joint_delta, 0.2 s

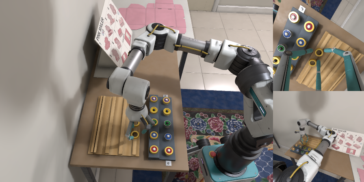R joints 109 31 -85 93 -86 97 -107, 577 -45 54, 0 0 -100, 99 -17 0, 48, tips 0 -30 199, 26 15 199, -26 15 200. Torso joints 164. Camera 651 394 907, -10 -61 -79, -99 14 2

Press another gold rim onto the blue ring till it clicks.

R506502488498500491495501t500500500i500500500m500501500
